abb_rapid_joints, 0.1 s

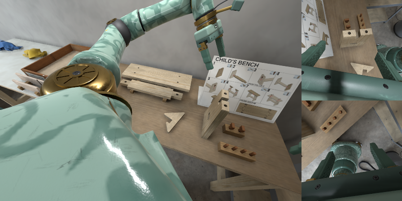R joints 113 20 -100 89 -109 103 -161, 509 -68 1027, 0 0 -100, 27 -96 0, 78. L joints 93 69 -65 97 -95 96 -68, 514 303 1113, 22 -57 -79, -93 -36 -1, 110. Torso joints 301. Base. Head 63 50. Camera 116 68 1332, 29 58 -76, 89 -45 0
T_ROB_R: MoveAbsJ [113.1,20.0,-99.8,88.8,-108.8,103.3,-161.0], vmax, fine, tool0;
T_ROB_R: g_MoveTo 78.0;
T_ROB_L: MoveAbsJ [93.4,68.7,-65.3,96.8,-94.8,96.3,-68.4], vmax, fine, tool0;
T_ROB_L: g_MoveTo 110.0;
Set_torso [300.9];
Set_base [0.0,0.0,0.0];
Set_head [63.1,49.7];

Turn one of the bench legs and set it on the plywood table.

T_ROB_R: MoveAbsJ [113.1,20.0,-99.8,88.8,-108.8,103.3,-160.9], vmax, fine, tool0;
T_ROB_L: MoveAbsJ [93.4,68.8,-65.2,96.8,-94.7,96.3,-68.5], vmax, fine, tool0;
Set_base [12.9,13.4,6.3];
